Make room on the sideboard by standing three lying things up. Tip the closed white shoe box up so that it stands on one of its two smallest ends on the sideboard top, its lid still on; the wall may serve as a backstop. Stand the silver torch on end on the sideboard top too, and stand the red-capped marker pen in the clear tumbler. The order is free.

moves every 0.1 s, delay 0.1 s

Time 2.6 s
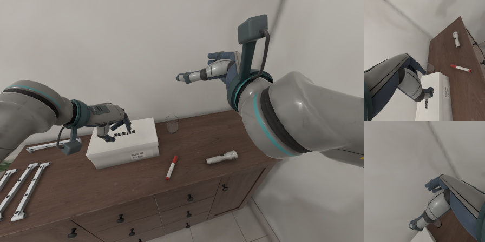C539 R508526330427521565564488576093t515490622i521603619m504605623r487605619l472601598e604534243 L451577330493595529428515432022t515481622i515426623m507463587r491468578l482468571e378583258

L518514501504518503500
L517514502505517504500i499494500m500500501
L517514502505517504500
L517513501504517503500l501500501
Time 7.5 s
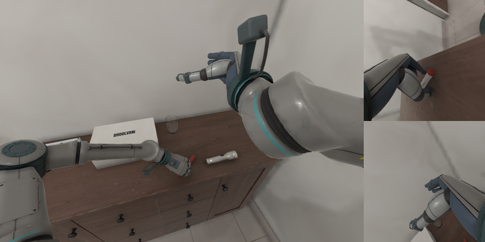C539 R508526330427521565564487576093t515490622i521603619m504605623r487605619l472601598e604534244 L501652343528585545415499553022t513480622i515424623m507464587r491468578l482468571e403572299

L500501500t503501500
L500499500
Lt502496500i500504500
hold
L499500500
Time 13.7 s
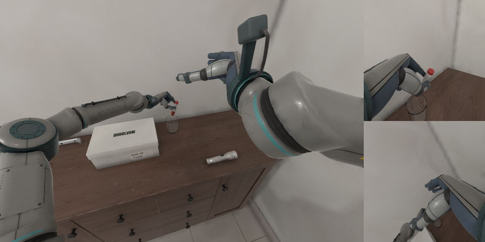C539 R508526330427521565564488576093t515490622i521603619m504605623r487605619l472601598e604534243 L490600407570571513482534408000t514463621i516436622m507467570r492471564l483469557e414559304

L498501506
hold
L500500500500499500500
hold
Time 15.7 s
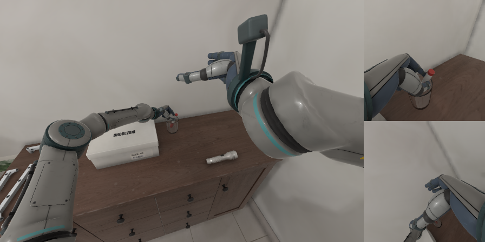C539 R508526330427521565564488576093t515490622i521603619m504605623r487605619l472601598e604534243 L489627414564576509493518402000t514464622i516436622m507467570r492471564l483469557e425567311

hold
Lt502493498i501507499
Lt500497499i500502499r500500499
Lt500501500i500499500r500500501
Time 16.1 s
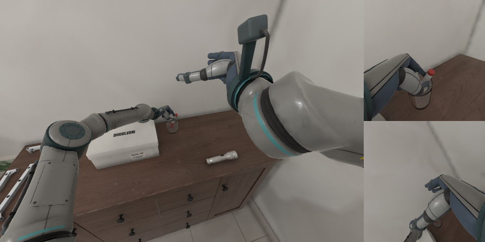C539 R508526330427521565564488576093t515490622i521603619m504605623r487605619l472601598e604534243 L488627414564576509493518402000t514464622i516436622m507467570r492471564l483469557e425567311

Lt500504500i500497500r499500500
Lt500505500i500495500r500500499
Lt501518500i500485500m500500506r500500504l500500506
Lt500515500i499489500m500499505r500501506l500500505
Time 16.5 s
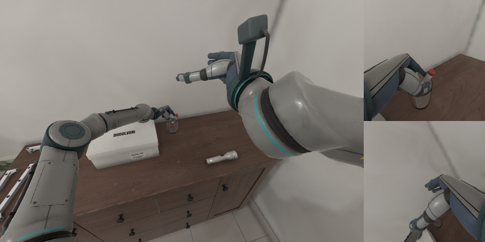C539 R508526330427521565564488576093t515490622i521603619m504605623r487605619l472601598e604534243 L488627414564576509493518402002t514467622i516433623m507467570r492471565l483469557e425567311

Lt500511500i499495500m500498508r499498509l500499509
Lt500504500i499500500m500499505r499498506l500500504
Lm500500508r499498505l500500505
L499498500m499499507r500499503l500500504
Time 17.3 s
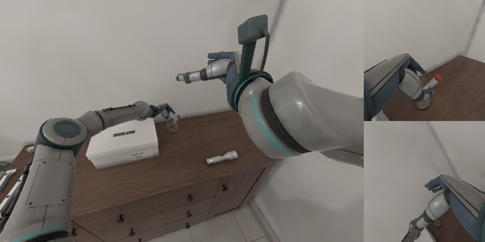C539 R508526330427521565564488576093t515490622i521603619m504605623r487605619l472601598e604534243 L486621414564576509493518402023t515482622i515423623m506465585r491469578l482469568e424563309

L487469499l500499502
L487469499m500499501
L487468499
L488471498
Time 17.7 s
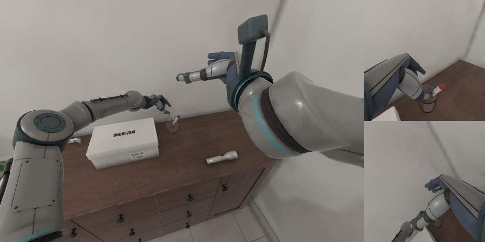C539 R508526330427521565564488576093t515490622i521603619m504605623r487605619l472601598e604534243 L481608413564576509493518402024t515482622i515423623m506464587r491468578l482468570e421555306

L492481499
hold
hold
hold
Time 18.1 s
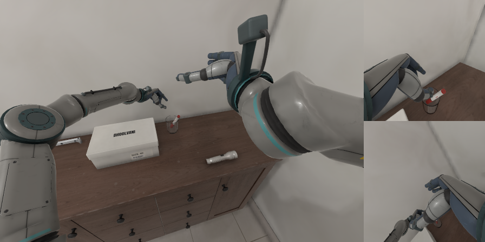C539 R508526330427521565564488576093t515490622i521603619m504605623r487605619l472601598e604534244 L477600413564576509493518402024t515482622i515423623m506464587r491468578l482468570e420551304

L500500500
hold
Lt501499500i500499500
Lt518491501i501487499m499496507r500500502
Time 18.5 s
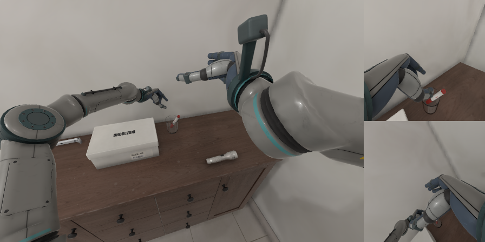C539 R508526330427521565564488576093t515490622i521603619m504605623r487605619l472601598e604534243 L477600413564576509493518402024t515482622i515423623m506464587r491468578l482468570e420551304

Lt543470493i500464491m498473529r498490519l499498507
Lt551450477i508446476m497423532r493449539l490477528
Lt533437461i510452471m499399505r492412525l479440528
Lt501440458i509472477r494405493l479422505
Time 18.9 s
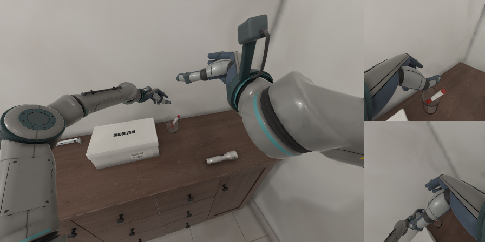C539 R508526330427521565564488576093t515490622i521603619m504605623r487605619l472601598e604534243 L477600413564576509493518402027t546466621i515399619m505449608r490463591l482467575e420551304

Li506490489l487440487
Li503498498l494470483
Lt493499502i502504505m500507506r500496496l500490492
Lt494508511i502510510m500546520r501520515l501504504
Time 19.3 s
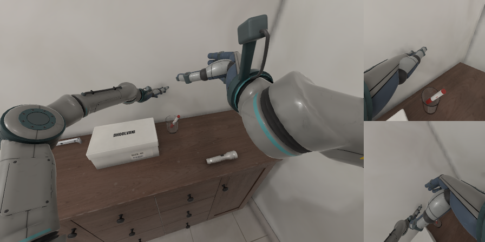C539 R508526330427521565564488576093t515490622i521603619m504605623r487605619l472601598e604534243 L477600413564576509493518402025t560398575i527361593m504357604r483362596l459386587e420551304

Lt489516516i502520517m501594502r504573520l507536518
Lt480520515i502523516m501597472r508604485l516573505
Lt479515509i501517511m500565451r508586455l519577475
Lt486509504i500510506l508550465
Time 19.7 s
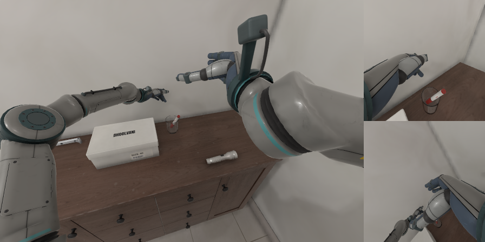C539 R508526330427521565564488576093t515490622i521603619m504605623r487605619l472601598e604534243 L477600413564576509493518402000t546412591i529380610m505446612r487432616l472420603e420551304

Lt495502499
Lt499502500m500502494l506503489
L497500498498499500500i500501500l503501494
L483500488493494499500t500502501i500499499l502500498
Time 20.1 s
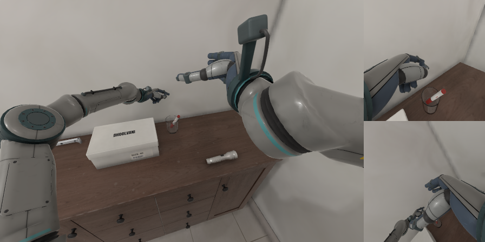C539 R508526330427521565564488576093t515490622i521603619m504605623r487605619l472601598e604534243 L477600413564576509493518402000t533420593i529389616m505471575r492474569l480470568e420551304

L470499479489490498500i500500499l501500498
L463498474487488498500
L462499473485487498500i500501500
L464500475485488498500e493478478
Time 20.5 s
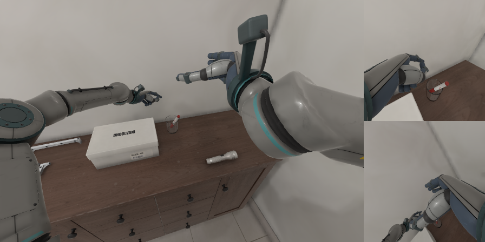C539 R508526330427521565564488576093t515490622i521603619m504605623r487605619l472601598e604534243 L466600405565576507506504400000t533422594i529389615m505471574r492474569l481471565e416542297

L464500475485488499500e494480479
L463500475485488499500e497480479
L463499475486488498500
L463499474486487498500
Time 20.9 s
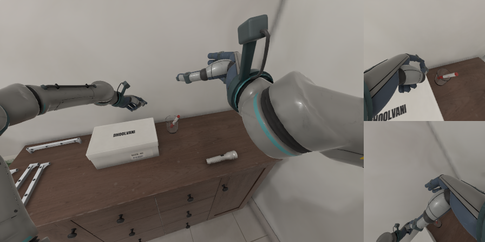C539 R508526330427521565564488576093t515490622i521603619m504605623r487605619l472601598e604534243 L451600394566575503524482404000t533422594i529390615m505471574r492474569l481471564e413533288

L464499475485488499500
L464500475485488499500
L464500475485488498500
L464500474485488498500
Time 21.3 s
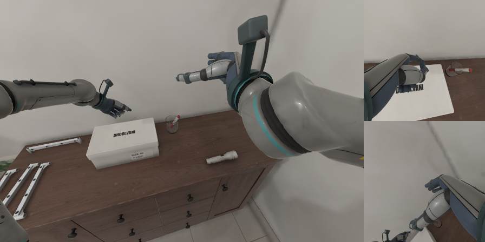C539 R508526330427521565564488576093t515490622i521603619m504605623r487605619l472601598e604534243 L437599385568573500538465415000t533422594i529390615m505471574r492474569l481471564e413527280

L463499475486488499500
L463499475486488499500
L464499475485489498500
L464500475485488498500
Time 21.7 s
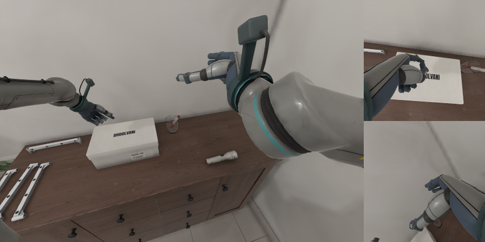C539 R508526330427521565564488576093t515490622i521603619m504605623r487605619l472601598e604534243 L419599372571571499553446435000t533422594i529390615m505471574r492474569l481471564e413524275

L463500475486488498500
L465501476486489498500
L468505478487490499500e501503506
L481517489491493499500e505505513
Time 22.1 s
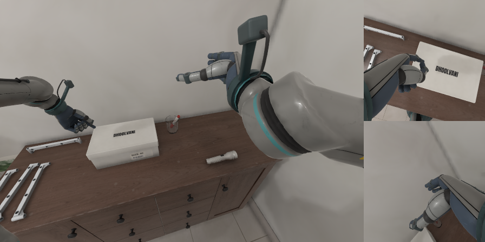C539 R508526330427521565564488576093t515490622i521603619m504605623r487605619l472601598e604534243 L403599361574568497561432459000t533422594i529390615m505471574r492474569l481471564e412524274

L493524499495496500500e503508515
L500518503
hold
hold
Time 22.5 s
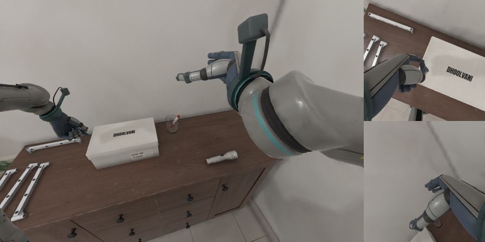C539 R508526330427521565564488576093t515490622i521603619m504605623r487605619l472601598e604534243 L398606359574567496563428470000t533422594i529390615m505471574r492474569l481471564e413526278

hold
hold
hold
hold
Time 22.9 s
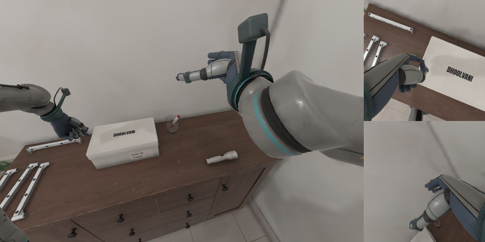C539 R508525330427521565564488576093t515490622i521603619m504605623r487605619l472601598e604534243 L398606359574567496563429469000t533422594i529390615m505471574r492474569l481471564e413526279

L500500501
hold
hold
L501502501
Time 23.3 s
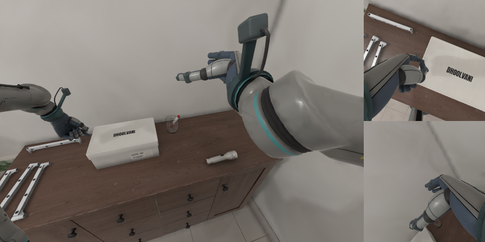C539 R508525330427521565564488576093t515490622i521603619m504605623r487605619l472601598e604534243 L398606359574567496563429469000t533422594i529390615m505471574r492474569l481471564e413526279

L503508504
L506514507500500499500
L504516506
L501515503
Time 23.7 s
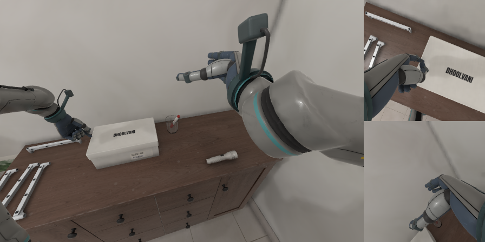C539 R508525330427521565564488576093t515490622i521603619m504605623r487605619l472601598e604534243 L400610361575567496563428469000t533422594i529390615m505471574r492474569l481471564e413527281

L500509500
Li500499500
L501502499499500500500
hold
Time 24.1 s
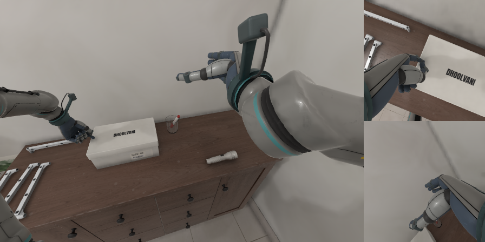C539 R508525330427521565564487576093t515490622i521603619m504605623r487605619l472601598e604534244 L400613362574567497563429469000t533422594i530391616m505471574r492474569l481471564e413529282

L500503500i498499500
L499505499
L498507499499500498500
L495507498499500497500i498497499
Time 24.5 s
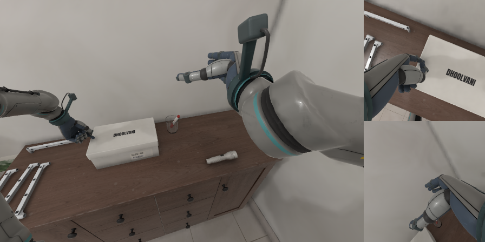C539 R508525330427521565564488576093t515490622i521603619m504605623r487605619l472601598e604534244 L400613362574567497563429469000t533422594i530392616m505471574r492474569l481471564e413528282

L492506497499500496500
L490506496499500496500
L488505495499500496500
L486505494499500495500i496492497
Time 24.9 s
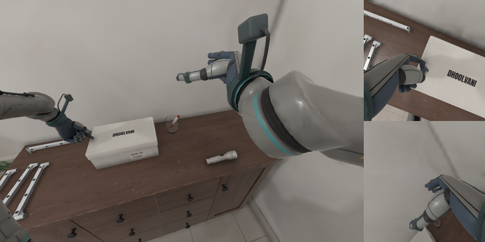C539 R508525330427521565564488576093t515490622i521603619m504605623r487605619l472601598e603534243 L397613362576565498561428468000t533422594i530396618m505471574r492474569l481471564e410530282

L485506494499500495500i496491497
L484506493499500494500i496490496
L484507493500499493500i495490496
L484510494500499491500i495490496
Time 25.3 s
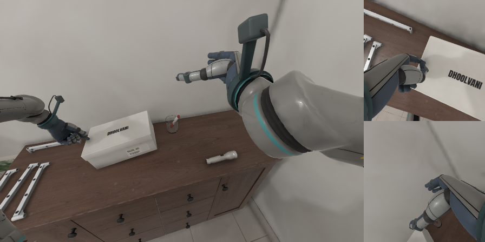C539 R508525330427521565564488576093t515490622i521603619m504605623r487605619l472601598e603534244 L391613360580560499556425466000t533422594i530395618m505471574r492474569l481471564e405534280

L485512494500500491500i495489495
L486515494499501491500
L487517494499501491500i496489495
L489520495499500491500i497488494
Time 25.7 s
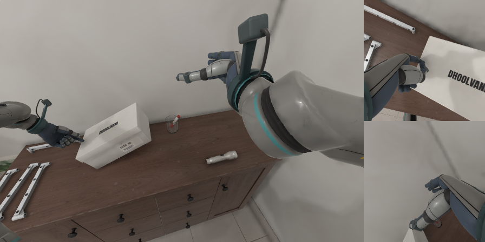C539 R508525330427521565564487576093t515490622i521603619m504605623r487605619l472601598e603534244 L384614359585552501549421463000t533422594i528393617m505471574r492474569l481471564e398540279

L491522495498500491500
L492520497499501491500i499490494
L491513498500501493500i499495497
L493512496501500494500i501496498
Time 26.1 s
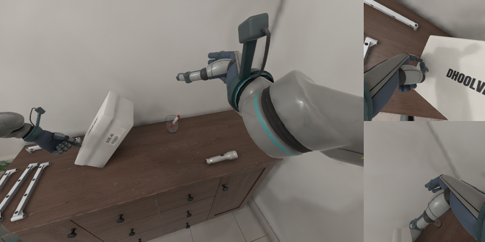C539 R508526330427521565564488576093t515490622i521603619m504605623r487605619l472601598e604534243 L380620356590544502542417463000t533422594i525382612m505472574r492474569l481471564e393549278

L494511497501500495500i501499500
L495512498501500495500i502506503
L495512499501500496500i501504502
L495511499501500496500i502506503
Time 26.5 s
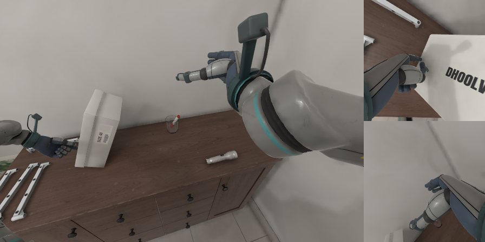C539 R508525330427521565564488576093t515490622i521603619m504605623r487605619l472601598e604534243 L377626355593536502534414461000t533422594i526380611m505472574r492474569l481471564e389557279

L495511498501500496500i502507503
L496510499501500497500i502507504
L496510499501500497500i501503502
L497511499501500497500i500503501
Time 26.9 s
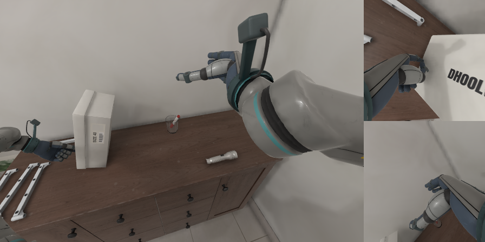C539 R508525330427521565564488576093t515490622i521603619m504605623r487605619l472601598e604534243 L375630355595531502529413460000t533422594i529388615m505472574r492474569l481471564e388564280

L497512499501500496500i500500499
L497511500501500497500i500501500
L497510499501500497500
L499506499i500501501
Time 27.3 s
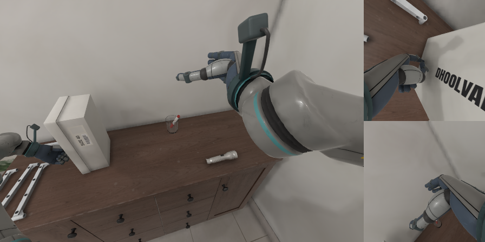C539 R508525330427521565564488576093t515490622i521603619m504605623r487605619l472601598e604534243 L373635354597526502525412459000t533422594i529390615m505472574r492474569l481471564e388571281

hold
hold
Li500499500
hold
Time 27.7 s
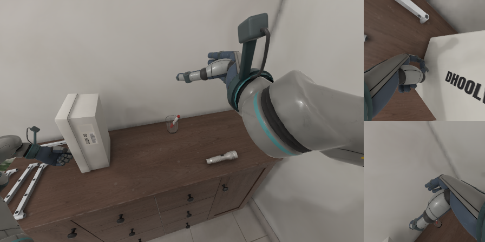C539 R508525330427521565564488576093t515490622i521603619m504605623r487605619l472601598e604534243 L373636354597524502523412458000t533422594i529390616m505472574r492474569l481471564e388573282

hold
hold
Li500499499
hold
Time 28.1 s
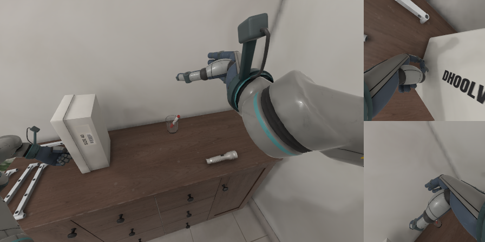C539 R508525330427521565564488576093t515490622i521603619m504605623r487605619l472601598e604534243 L373636354597524502523412458000t533422594i529389616m505472574r492474569l481471564e388573282

Li500501500
L495493495
L489482487
L486475480
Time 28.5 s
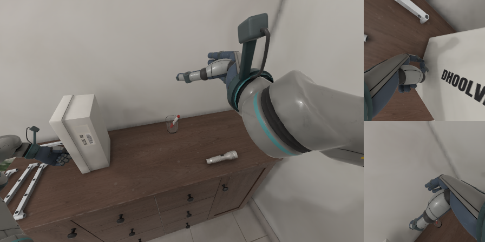C539 R508526330427521565564488576093t515490622i521603619m504605623r487605619l472601598e604534243 L372635353597524502523412458000t533422594i529390615m505472574r492474569l481471564e387572281

L486474477
L486476476500499500500
L487478475500498499500e498477485
L489480471500497499500e503468490
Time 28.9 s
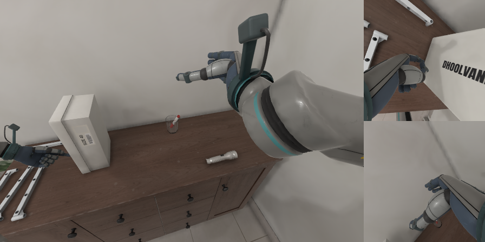C539 R508525330427521565564488576093t515490622i521603619m504605623r487605619l472601598e604534243 L367626345597525503524412459000t533422594i529390616m505472574r492474569l481471564e384566272

L489481464499495500500e508461492
L488483457499493500500e512460492
L489486452500492500500e516463496
L490487449500491500500e517467500
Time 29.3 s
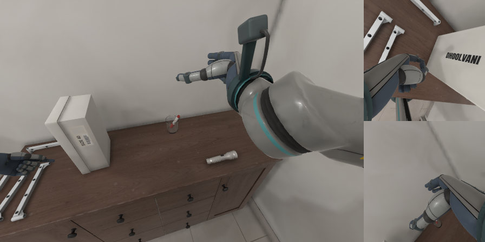C539 R508526330427521565564488576093t515490622i521603619m504605623r487605619l472601598e604534243 L361617330596524511526412461000t533422594i529390616m505472574r492474569l481471564e387550268

L491488448499490500500e517473502
L493490458500492500500e513483503
L496495478500496500500
hold
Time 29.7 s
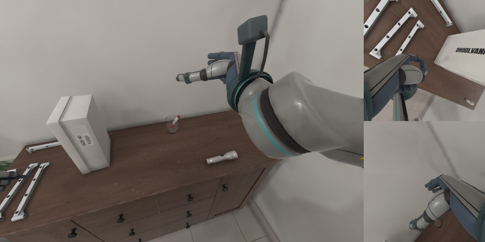C539 R508526330427521565564488576093t515490622i521603619m504605623r487605619l472601598e604534243 L357612310594524524532412464000t533422594i529390616m505472574r492474569l481471564e394539269

hold
hold
hold
hold
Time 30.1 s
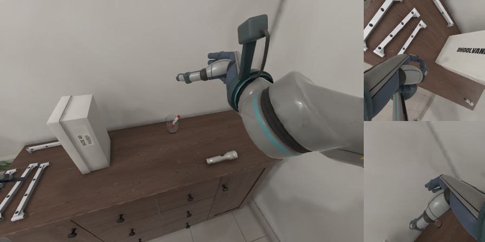C539 R508526330427521565564488576093t515490622i521603619m504605623r487605619l472601598e604534243 L357612308594524525532412465000t533422594i529390616m505472574r492474569l481471564e394538268

L500500499
hold
L500500500
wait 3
Ri498500500m500487501r500495501l500499500
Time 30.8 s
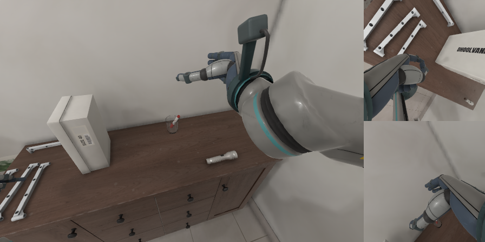C539 R508526330427521565564488576093t515490622i521603619m504605623r487605619l472601598e604534243 L357611308594524524532412465000t533422594i529390616m505472574r492474569l481471564e394538268

Ri496500500m500463495r500474502l501486506
Ri495500500m501442477r501442488l504458504
Rm502449467r503437465l508440486
Rm502469470r504457462l508449469
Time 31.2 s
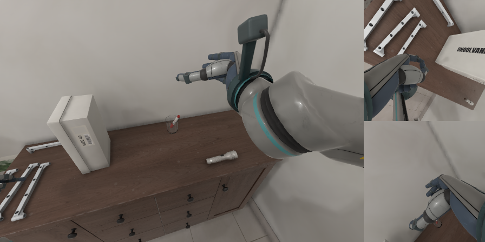C539 R508526330427521565564488576080t515490622i518603619m504567618r487576621l473584605e604534243 L357611308594524524532412465000t533422594i529390616m505472574r492474569l481471564e394538268

Rr503482470l506473471
Rm501496493r501496490l503493484
Rr500499497l502499496
R502505502499499497500t500511500i499491503r500499496l502499496
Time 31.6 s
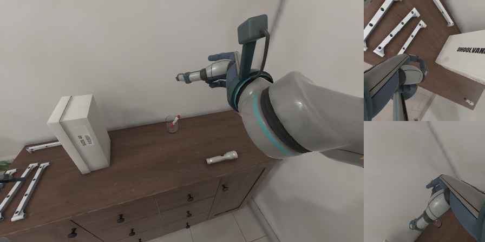C539 R508526330427521565564488576065t515490622i516603619m506537588r491532582l480534575e604534243 L357611308594524524532412465000t533422594i529390616m505472574r492474569l481471564e394538268

R505516505497498490500t500512500i499489503
R508525507496497484500t500511500i500489503
R509529508495496482500t500511500i500489502
R509529508495496482500t500511500i500488502
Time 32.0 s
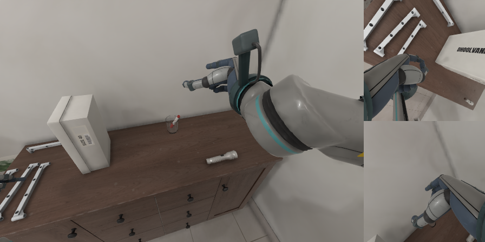C539 R510532331429533562560482578048t515501622i515593621m507536587r491531579l482533571e605535243 L357611308594524524532412465000t533422594i529390616m505472574r492474569l481471564e394538268

R509529509495497482500t500510500i500490501
R508527508495497483500t500507500i500496500
R508528508495496482500t500498500i500497500m500500499
R508529509495496482500t501511499i501483499m500499497r500499497l501499497
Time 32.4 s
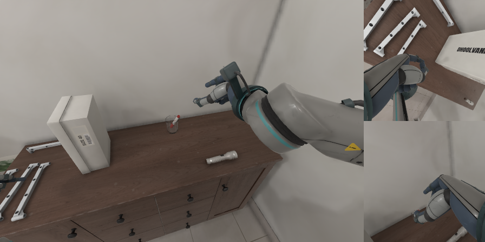C539 R513544334436553556551474582031t515512622i515581623m507536587r491531578l482533571e606536242 L357611308594524524532412465000t533422594i529390616m505472574r492474569l481471564e394538268

R508528509495497482500t500499500i500499500m499500500r500500499l501500500
R508528508495497482500t500501500m500500501
R507528508495497483500r500501501
R507529508495496483500
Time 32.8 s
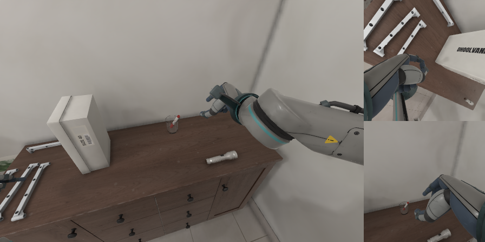C539 R518558338452574548537468587026t515515622i516576623m506536586r491531578l482532570e604535244 L357611308594524524532412465000t533422594i529390616m505472574r492474569l481471564e394538268

R508529509495496483500
R508529509496497482500
R507529508496497482500e490496512
R506529508495497482500
